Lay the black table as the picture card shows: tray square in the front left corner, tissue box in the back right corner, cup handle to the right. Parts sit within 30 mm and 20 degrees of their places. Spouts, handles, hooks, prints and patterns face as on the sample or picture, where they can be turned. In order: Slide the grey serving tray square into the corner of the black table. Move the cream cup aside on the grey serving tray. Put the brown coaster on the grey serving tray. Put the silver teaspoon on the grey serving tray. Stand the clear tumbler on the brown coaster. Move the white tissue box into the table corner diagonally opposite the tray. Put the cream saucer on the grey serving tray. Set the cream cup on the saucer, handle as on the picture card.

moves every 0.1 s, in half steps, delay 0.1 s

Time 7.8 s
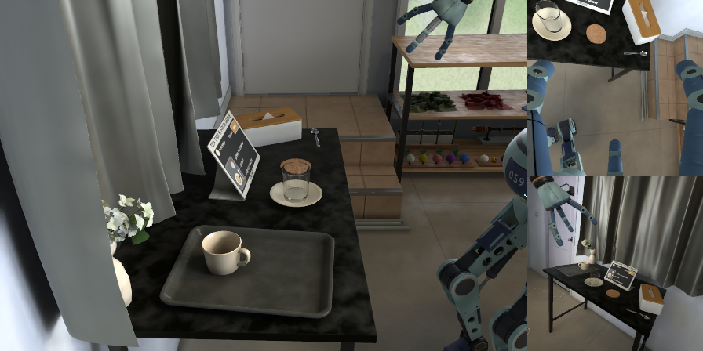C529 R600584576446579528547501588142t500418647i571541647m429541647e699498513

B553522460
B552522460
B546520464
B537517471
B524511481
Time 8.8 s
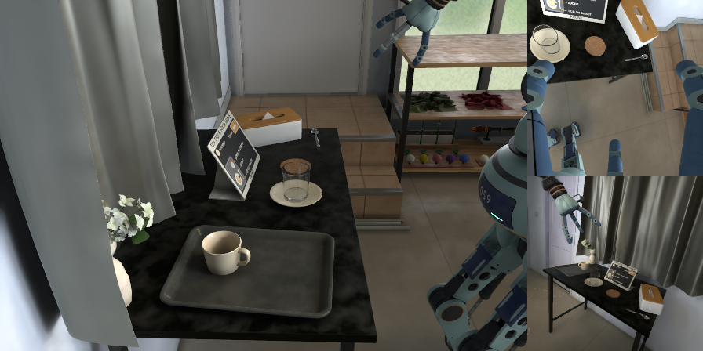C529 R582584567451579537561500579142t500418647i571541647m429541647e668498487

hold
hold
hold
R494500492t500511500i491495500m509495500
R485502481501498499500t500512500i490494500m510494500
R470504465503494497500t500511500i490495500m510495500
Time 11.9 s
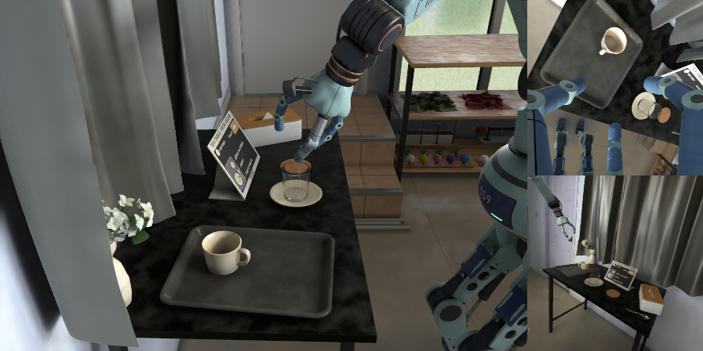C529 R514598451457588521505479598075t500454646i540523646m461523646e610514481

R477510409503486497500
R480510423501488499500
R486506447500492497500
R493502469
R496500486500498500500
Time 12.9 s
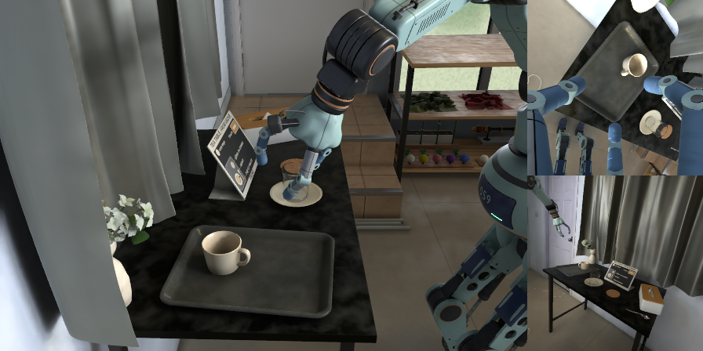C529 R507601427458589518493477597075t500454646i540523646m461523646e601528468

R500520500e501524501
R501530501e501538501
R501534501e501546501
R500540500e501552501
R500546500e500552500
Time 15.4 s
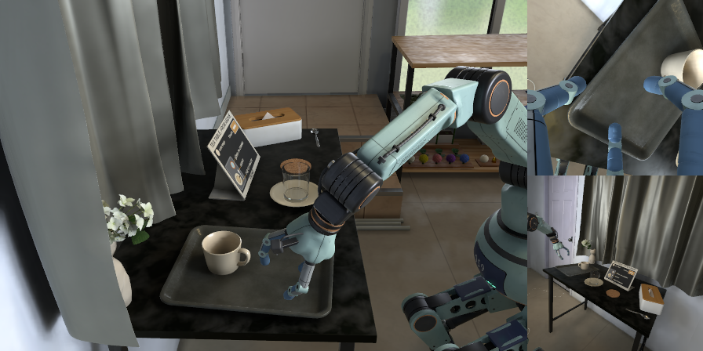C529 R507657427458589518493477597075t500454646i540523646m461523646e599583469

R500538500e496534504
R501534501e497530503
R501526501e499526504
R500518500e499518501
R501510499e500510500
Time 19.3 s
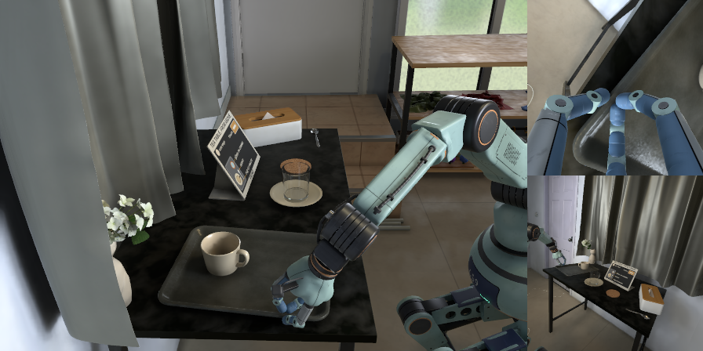C529 R507678424458589517492477597007t500484646i507506643m494507643e596597467

R528500490500494500500
R538500488500492500500
R543500485500490500500
R546500485500490500500
R542500487499492499500
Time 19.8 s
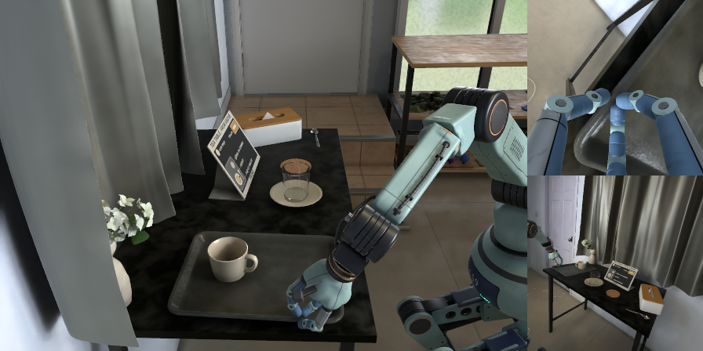C529 R515678421456589515487477596007t500484646i507506643m494507643e601592468

R535500488499494499500
R524500492500496500500
R512500495
hold
hold
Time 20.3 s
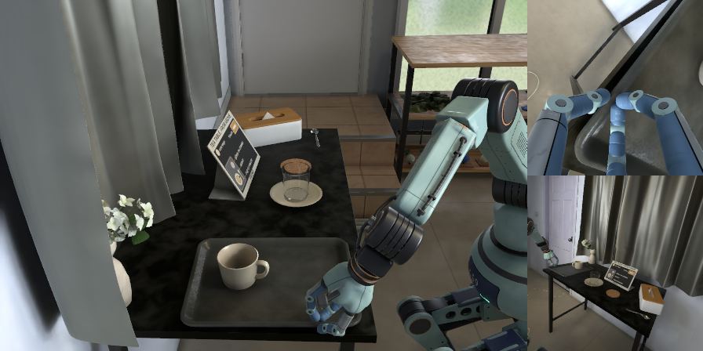C529 R523678418456589513482477596006t500484646i507506643m494507643e604588469

R500496500
R500494500t500503498i502499500m498498500
R500492500t500490500i514506503m485505503
R500490500t500481501i523511504m476510504
Rt500480501i522511503m477511503
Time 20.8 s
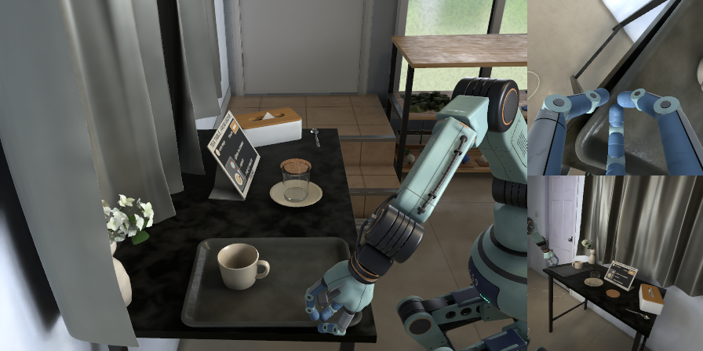C529 R523677418456589513482477596017t500481646i513508644m488508644e605588469

Ri514508501
Rt500495500
Rt500499500
R499498501t500495500i506503500m495503500
R497490503t500483500i515509500m485509500
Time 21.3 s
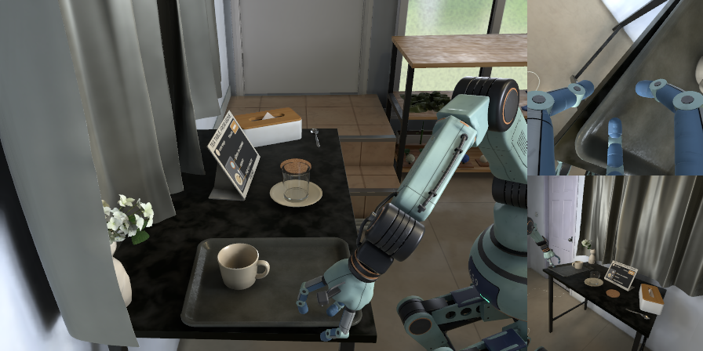C529 R523676418456589513482477596056t500464647i531518646m469518646e605588470

R492478509t500472500i525514500m475514500
R480466525500498500500t500473500i527516500m473516500
R464458543
R448456561500500497500t500489499
R437454573500500497500
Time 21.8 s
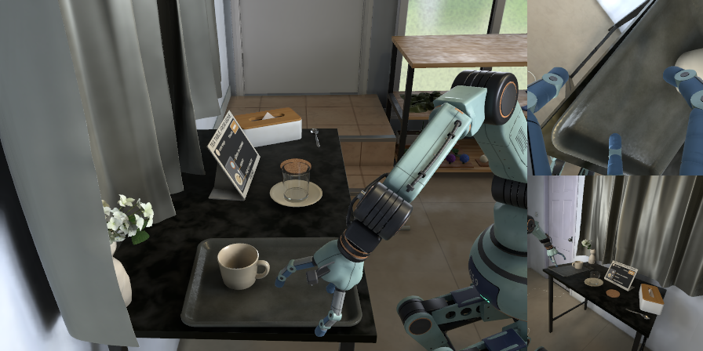C529 R517668425456589512481478596122t500432647i560535647m440535647e605586473

R435458576t500497500
R433460577500498500500
R432464579
R433464577
R441468568500500500500
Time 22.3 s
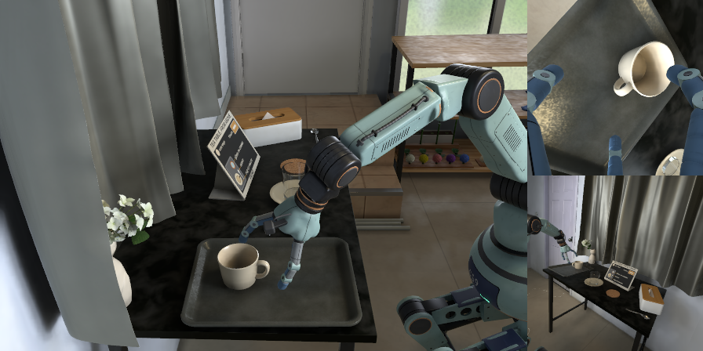C529 R499658446457590511480478596127t500428647i562536647m438536647e601585481

R449474559
R464482543
R479488527
R491494510
hold
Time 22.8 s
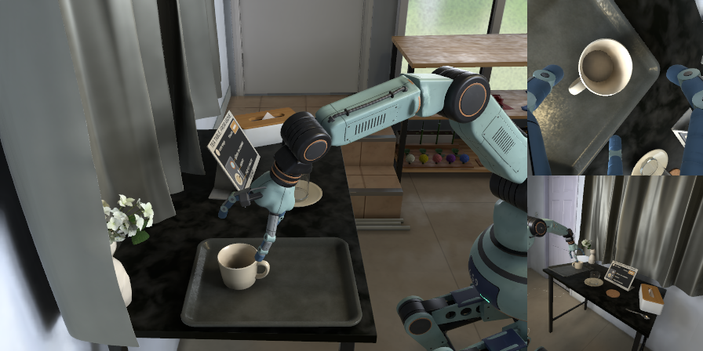C529 R489652458457590511480478596127t500428647i562536647m438536647e596588485

hold
R500500500
hold
B509502500
B521505500
B529508500
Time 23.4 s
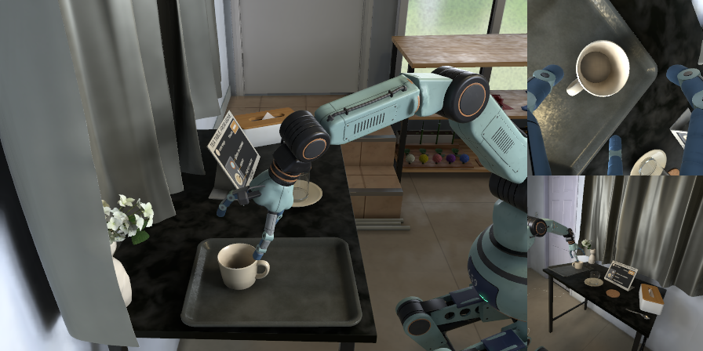C529 R488651458457589511480478596127t500428647i562536647m438536647e595588485

B525507500
B512503500
hold
hold
hold
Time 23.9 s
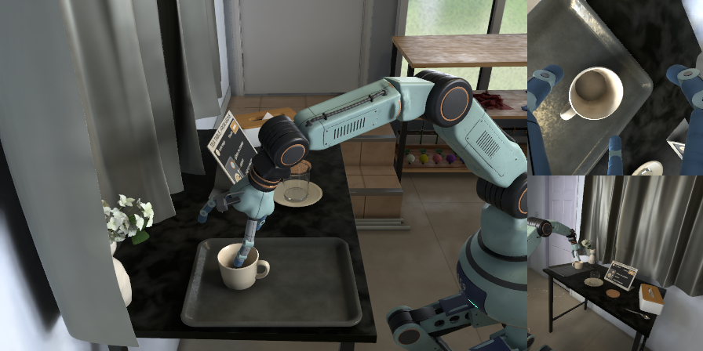C529 R479652454457590512480478596127t500428647i562536647m438536647e586588481

hold
hold
Rt500501500i499499500m501499500
R500508500500496500500t500506500i491494500m509494500
R503520500500494500500
R504536501501488499500t500509500i496498500m504497500
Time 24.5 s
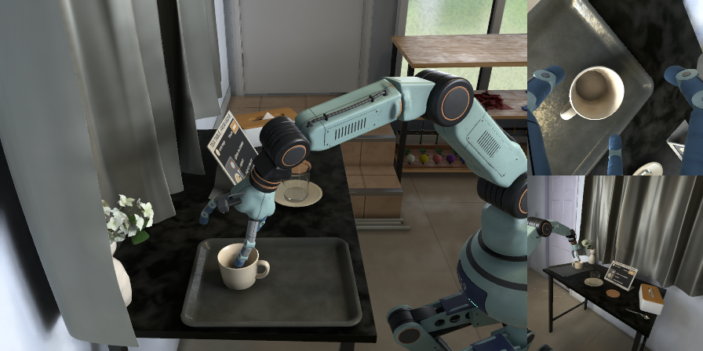C529 R480653454457590511478478595118t500431647i558533647m442533647e586588481

R503552500501484499500t500502500i497499500m503498500
R503564500500486500500
R503566500500492500500t500501500i498499500m502499500
R503556500500496500500t500503500
R500544500t500502500i497498500m504498500
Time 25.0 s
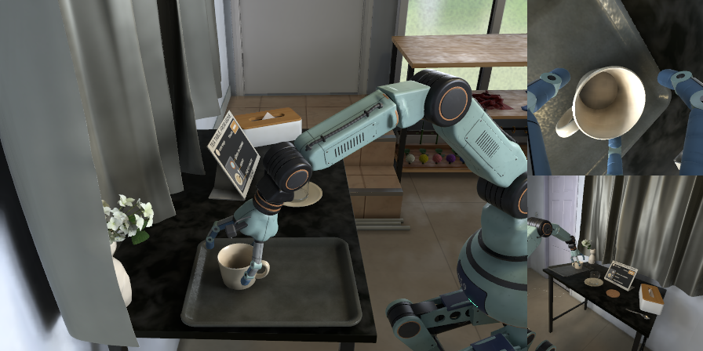C529 R481668454457590507469478592108t500436647i553531647m447530647e586588482

R500530500t500505500i491495500m509495500
R500520500t500502500i498498500m502499500
R500510500t500501500i502501500m497502500
hold
hold
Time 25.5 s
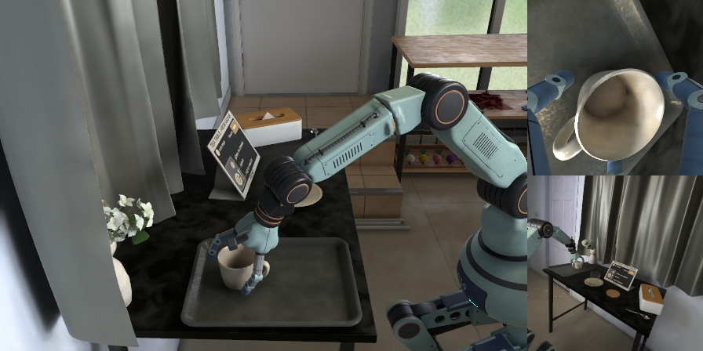C529 R481674454457590507468478592102t500440647i550529647m449529647e584590482

hold
Rt500507500i495497500m505497500
Rt500513500i490494500m510494500
Ri490494500m510494500
Ri490494500m510494500
Rt500503500i501501500m510494500
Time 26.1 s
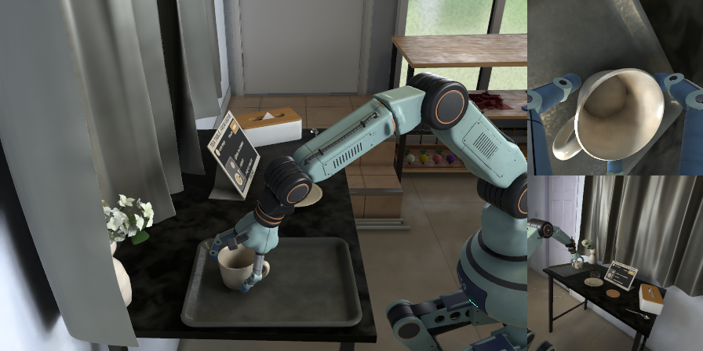C529 R481674454457590507468478592086t500450647i545526647m455526647e584590482

Rt500493500i499500500m501500500
Rt500496500i494497499m505498499
Rt500502499i486493498m509495498
Rt500508499i483491497m515492497
Rm514493498
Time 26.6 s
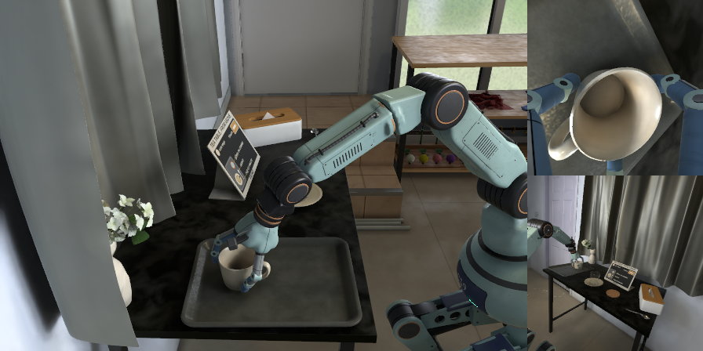C529 R481674454457590507468478592082t500448647i542523646m459523646e584590482

Rt500511499i484492497m518491497
hold
Rm517492497
R499498499
R499490499500498500500
R498482496500494500500
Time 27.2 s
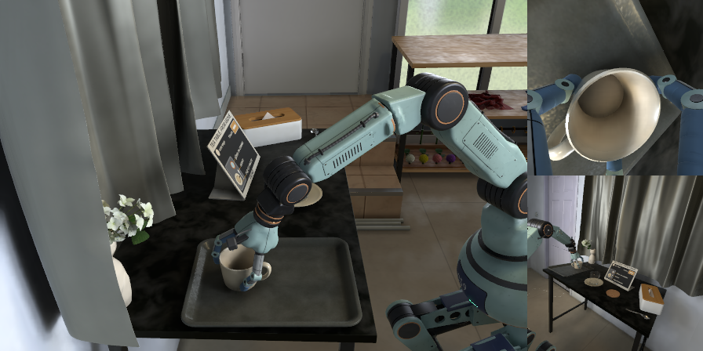C529 R481674454457590507468478592078t500449646i539521646m460522646e584590482

R495476490500486500500
R492476482500478500500
R489482476500472500500
R486488471500466500500
R484492470497462500500
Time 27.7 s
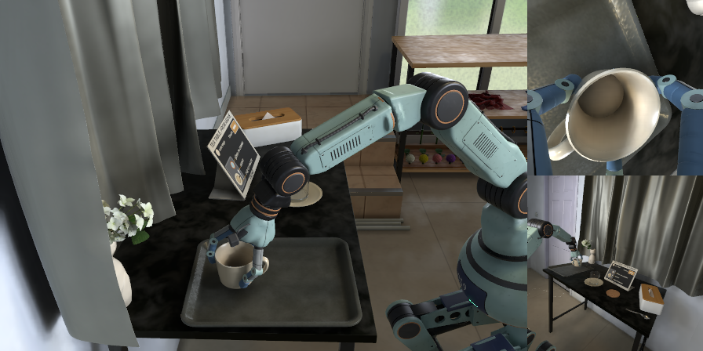C529 R478669450456590499452478585078t500449646i539521646m460522646e584590482

R484496470497462500500
R484498470500462500500
R486500468500462500500
R486502471500462500500
R486502471500464500500
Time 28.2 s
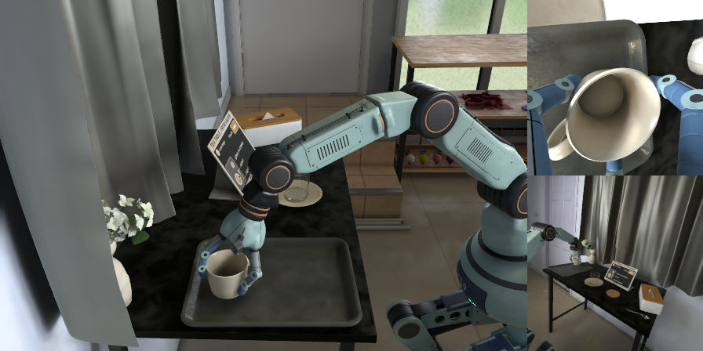C529 R474668441460590483425478563078t500449646i539521646m460522646e580594481

R486508471500464500500
R486512474499466501500
R489516479499474501500
R492516485500482500500
R495518490500488500500
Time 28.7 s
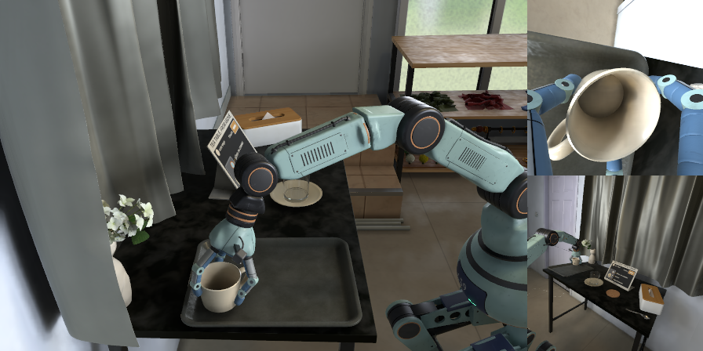C529 R470672434466590472411478539078t500449646i539521646m460522646e574602480

R498518496500494500500
Ri484494498m516491497
R500502500
hold
hold
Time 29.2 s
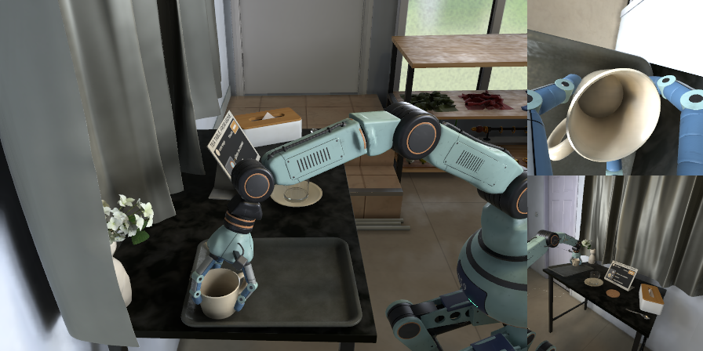C529 R470674433467590471409478535078t500449646i539522646m459521646e572605479

hold
Rt500508499i489494498m513493498
R500498500t500503500i496498500m504498500
Rt500499500i501501500m499501500
Rt500497500i503502500m497502500
Rt500495500i504503500m496502500
Rt500487500i515509500m488508500
Rt500491500i513508500m490507500
Rt500496500i509505500m493506500
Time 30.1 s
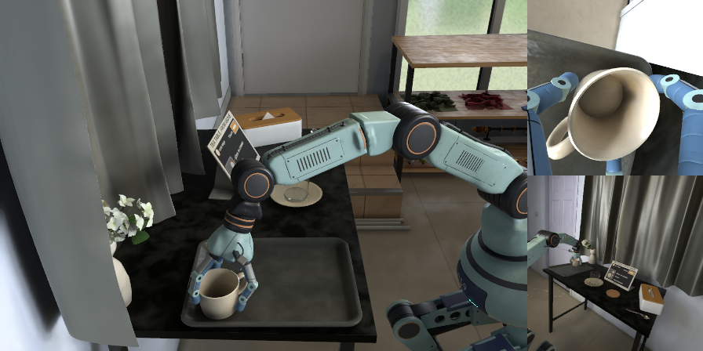C529 R470674433467590471409478535091t500443647i544525647m454525647e572605479

hold
R500498500m500501500
R500488500
R500474500
R502450504
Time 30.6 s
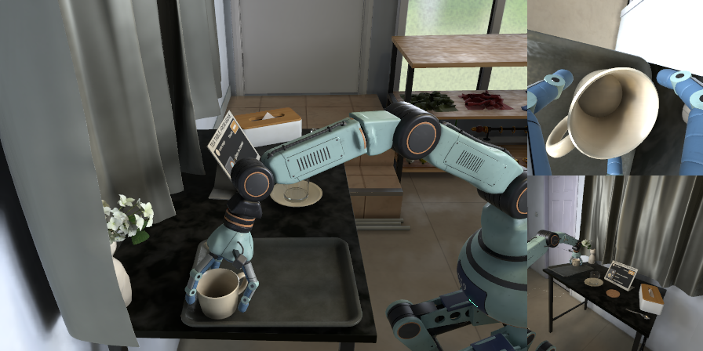C529 R470673433467590471409478535106t500439647i553530647m447530647e572605479

R503428508
R505410524500504500500
R509404541500508500500
R513416563499512501500
R516434581499514501500
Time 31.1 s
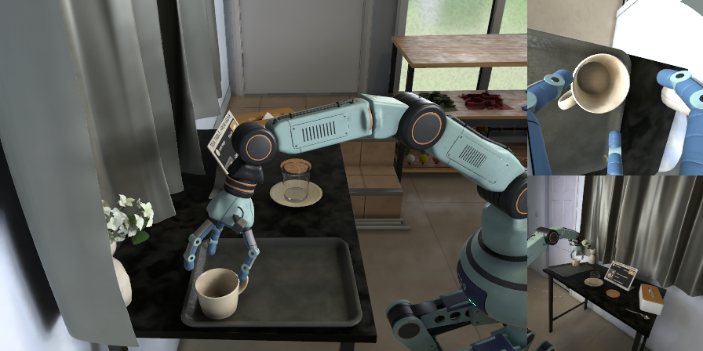C529 R471653438466590472410478538106t500439647i553530647m447530647e575599482

R518454597499516501500
R520474604500518500500
R520490607500518500500
R518500608499518501500
R520506609499518501500
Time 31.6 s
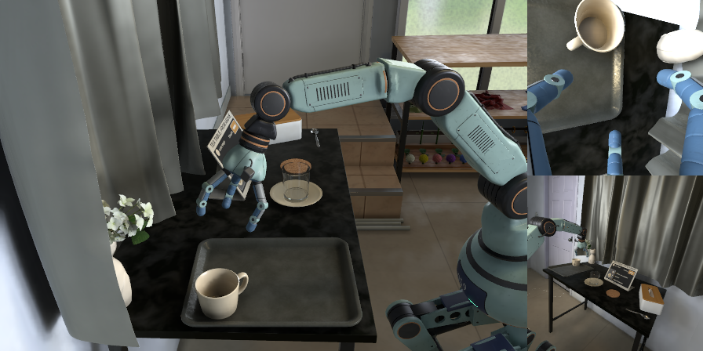C529 R476642464461589476417477551106t500439647i553530647m447530647e587585493

R520508607500520500500
R518508608501520501500
R518508608501518501500
R521506608500518503500
R521508608500520503500
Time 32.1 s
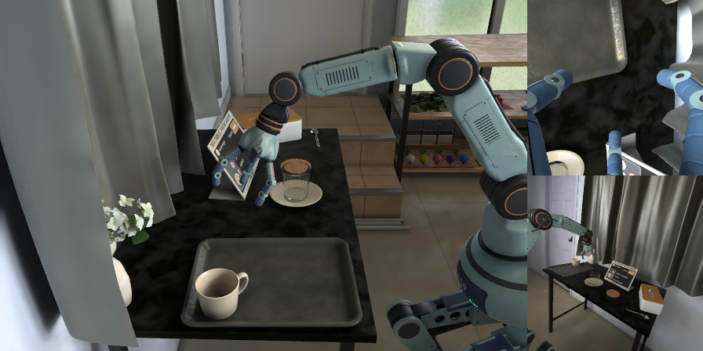C529 R482644493456588483428476565106t500439647i553530647m447530647e596577501

R520506607500520500500
R518508608500518500500
R518508608501518501500
R520506607501520501500
R520506607501520501500
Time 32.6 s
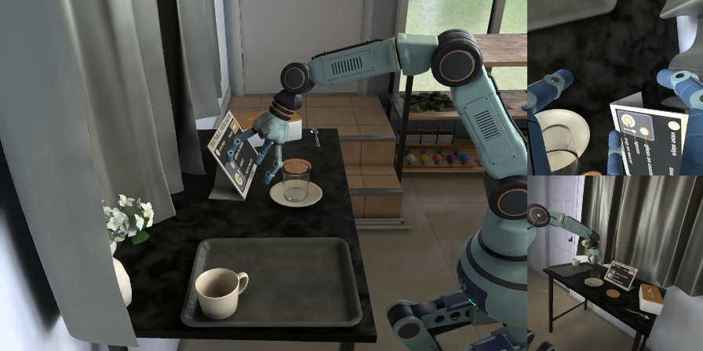C529 R488646523452587490441476577106t500439647i553530647m447530647e601575506

R520508609500518503500
R520508609500518503500
R518508608501520501500
R518508608501520501500
R518512608501518501500
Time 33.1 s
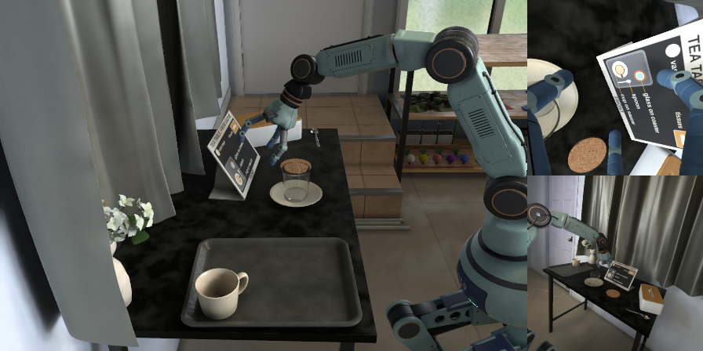C529 R494648553449586499456475586106t500439647i553530647m447530647e601575513

R518518608501518501500
R520528604501520501500
R518542597500518503500
R516556587500516503500
R510568563501512501500
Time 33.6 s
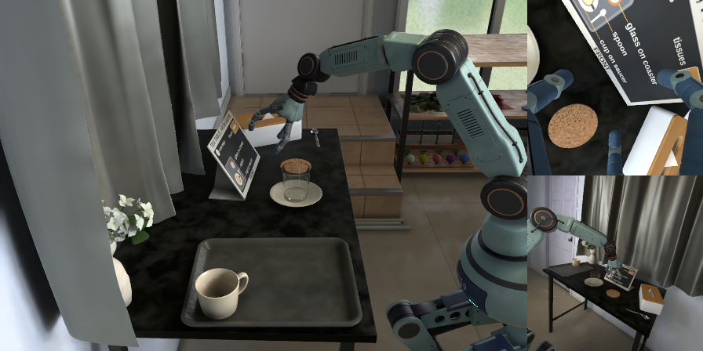C529 R500654581448585508472474592106t500439647i553530647m447530647e598579523

R506572538
R502556518
R500536506501502501500
hold
R500504497
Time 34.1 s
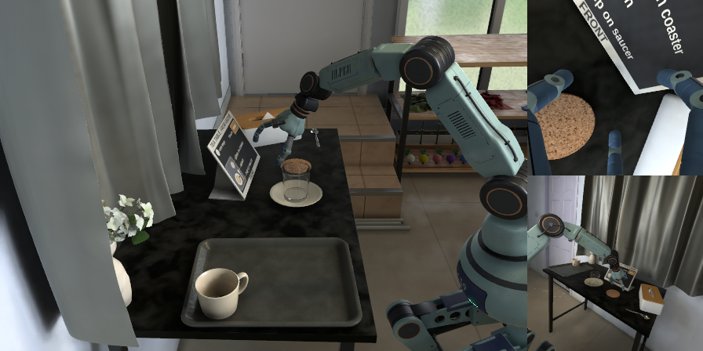C529 R502670591448585511477474594106t500439647i553530647m447530647e594584529

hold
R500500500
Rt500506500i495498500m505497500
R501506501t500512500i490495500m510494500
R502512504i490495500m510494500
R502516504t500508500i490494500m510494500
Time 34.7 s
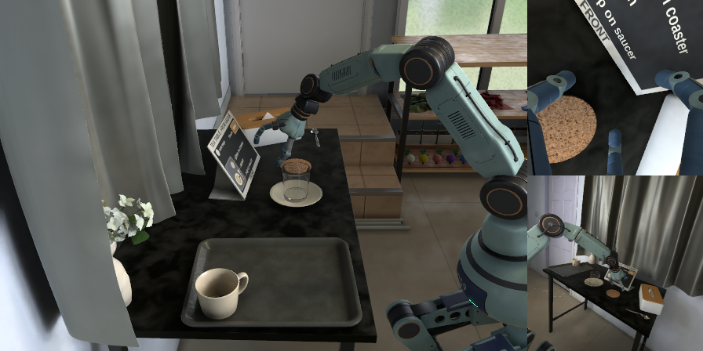C529 R502671591448585512478473594097t500444647i549528647m451528647e593584529

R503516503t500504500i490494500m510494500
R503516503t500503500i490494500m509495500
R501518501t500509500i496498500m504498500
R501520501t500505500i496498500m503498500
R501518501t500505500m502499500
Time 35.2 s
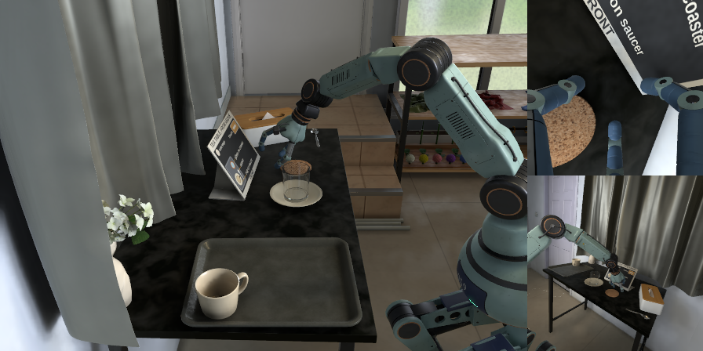C529 R503675592448585512478473594069t500454647i536521647m464520647e592585530

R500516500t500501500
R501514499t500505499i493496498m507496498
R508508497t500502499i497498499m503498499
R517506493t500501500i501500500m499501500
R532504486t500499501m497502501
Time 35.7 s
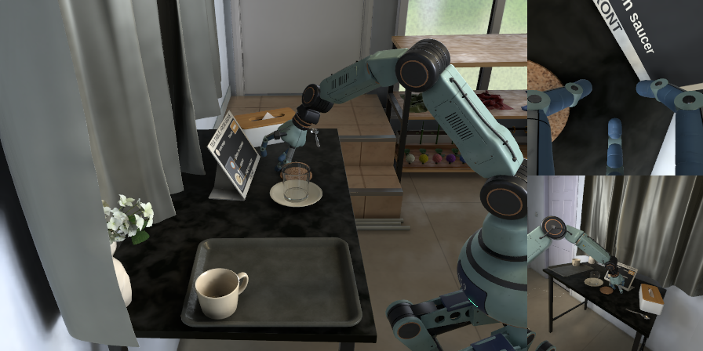C529 R504679591448585512478473594056t500462646i531518646m469517646e592586530

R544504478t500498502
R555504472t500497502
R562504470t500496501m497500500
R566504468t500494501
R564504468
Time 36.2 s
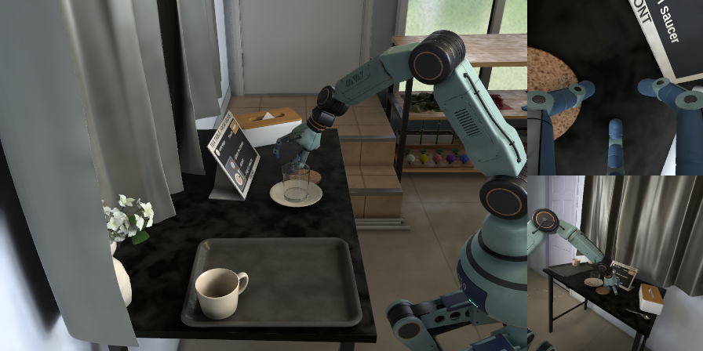C529 R516679585448584512478473594058t500465646i534519647m468520646e599579524

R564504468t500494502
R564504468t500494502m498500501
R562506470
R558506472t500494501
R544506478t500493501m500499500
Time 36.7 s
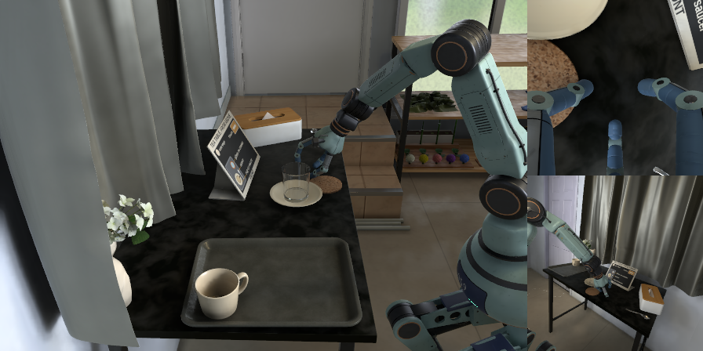C529 R532678577448584512478473594061t500463647i534519647m466520647e608572516

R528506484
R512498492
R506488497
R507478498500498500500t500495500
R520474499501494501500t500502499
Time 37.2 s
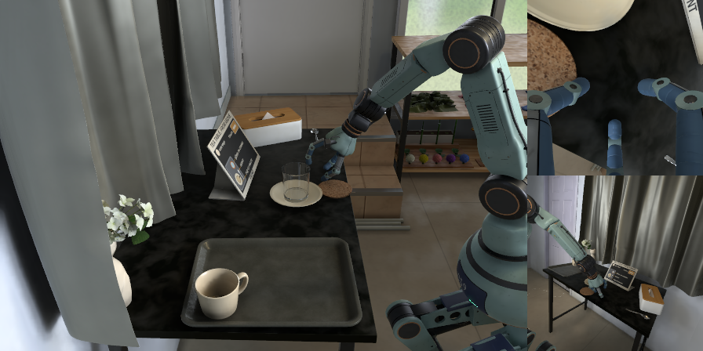C529 R539677573448585512478474594065t500457648i534519647m466519647e613570512

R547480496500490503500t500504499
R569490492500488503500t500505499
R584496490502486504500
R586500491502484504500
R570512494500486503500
